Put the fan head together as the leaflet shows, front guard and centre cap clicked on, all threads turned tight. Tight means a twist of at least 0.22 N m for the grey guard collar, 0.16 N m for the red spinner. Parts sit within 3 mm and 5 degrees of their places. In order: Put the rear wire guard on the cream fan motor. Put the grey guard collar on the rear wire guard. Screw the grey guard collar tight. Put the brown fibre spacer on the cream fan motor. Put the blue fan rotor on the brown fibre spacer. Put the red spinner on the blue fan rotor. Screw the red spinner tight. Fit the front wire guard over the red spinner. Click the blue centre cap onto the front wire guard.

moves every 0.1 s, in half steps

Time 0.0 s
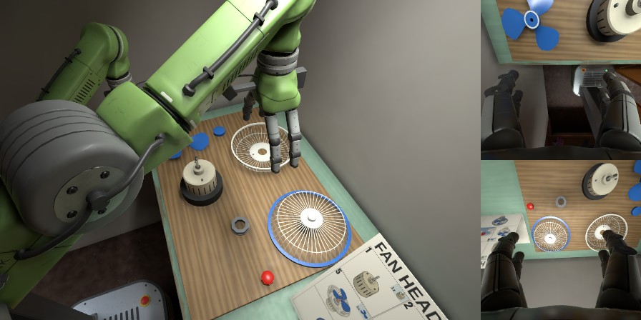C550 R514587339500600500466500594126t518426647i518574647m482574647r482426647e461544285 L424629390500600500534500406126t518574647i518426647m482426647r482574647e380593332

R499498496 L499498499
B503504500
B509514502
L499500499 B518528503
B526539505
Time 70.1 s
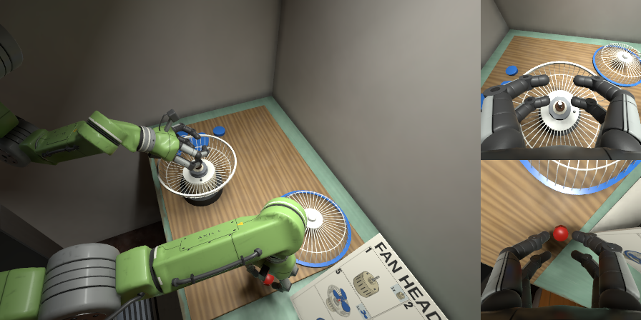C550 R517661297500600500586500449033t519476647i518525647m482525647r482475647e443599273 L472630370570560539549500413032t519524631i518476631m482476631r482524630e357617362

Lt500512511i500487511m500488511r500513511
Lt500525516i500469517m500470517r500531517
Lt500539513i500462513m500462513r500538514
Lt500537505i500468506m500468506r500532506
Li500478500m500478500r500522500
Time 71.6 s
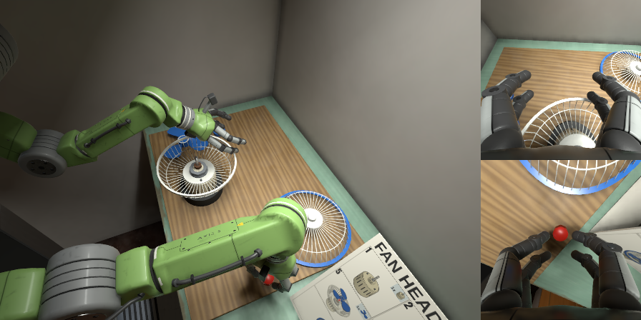C550 R517661297500600500586500449033t519476647i518525647m482525647r482475647e443599273 L494633391571564529538500408094t519556646i518447647m482446647r482553647e376620356

Re500498500 L548520622497528508500t500493500i500512500m500512500r500488500e591508533
L523524621497534511500t500493500i500512500m500511500r500488500
L496526613497538511500t500492500i500511500m500511500r500489500
L468528598498542513500t500492500i500505500m500505500r500495500
L442532581499546517500t500492500i500504500m500505500r500496500
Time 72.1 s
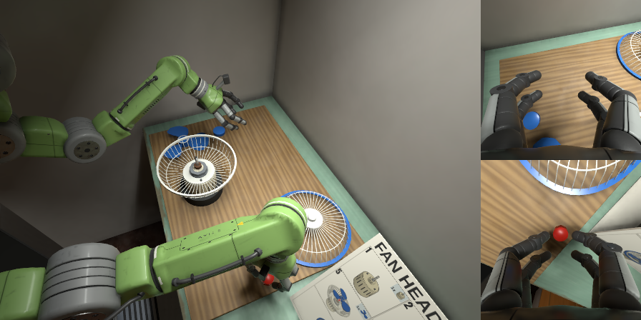C550 R517661297500600500586500449033t519476647i518525647m482525647r482475647e443598273 L495641419569572505507500400067t519544646i518462647m482460647r482538647e394619368

L419534562501554518500t500492500
L399536542503560521500t500499500i500506499m500506499r500494499
L386538521505564523500t500495499i500512498m500512498r500488498
L377536500506566524500t500499500i500501500m500501500r500499500
L376534481509566524500t500497501i500496501m500497501r500504501
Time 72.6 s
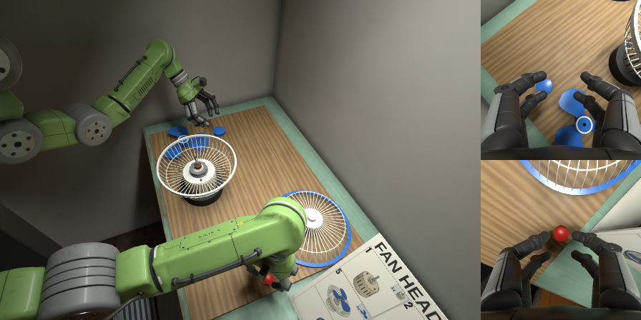C550 R517661297500600500586500449033t519476647i518525647m482525647r482475647e443598273 L467651425549583475454501411054t519538646i518469646m482468646r482531646e395615378

L382534465512564522500t500499501m500494501
L398528461512556519500
L422520463511544515500
L451512474507528510500
L478506485501514507500
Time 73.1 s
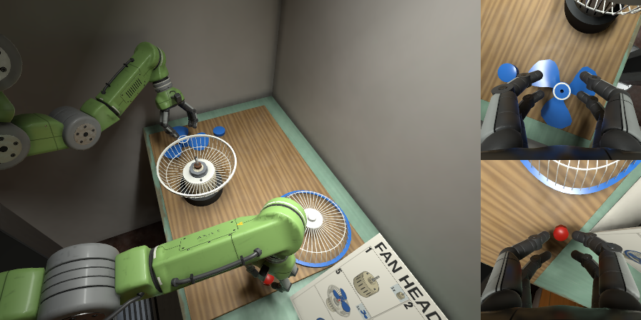C550 R517661297500600500586500449033t519476647i518525647m482525647r482475647e443598273 L447656418530590469425502434057t519537647i518464647m482464647r482536647e390613373

hold
L499500499
hold
L499512499
L499534499500504500500
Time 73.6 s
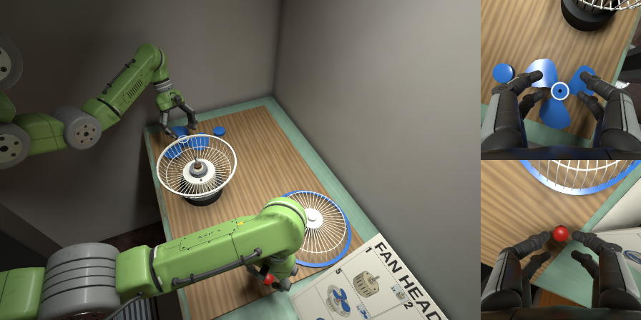C550 R517661297500600500586500449033t519476647i518525647m482525647r482475647e443598273 L447658418527590467423500436057t519537647i518464647m482464647r482536647e390613373

L499546499501506499500
L499544499
L499536499501502501500
L499530499
L499518499
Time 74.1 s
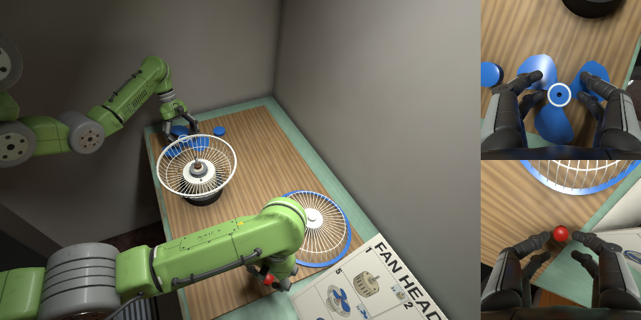C550 R517661297500600500586500449033t519476647i518525647m482525647r482475647e443598273 L447668418526591467421500438057t519537647i518464647m482464646r482537647e390618373

L497510497
Lt500495500i500505500m500505500r500495500
Lm500505500
Lt500494500i500505500m500505500r500495500
Lt500494500i500505500m500505500r500495500
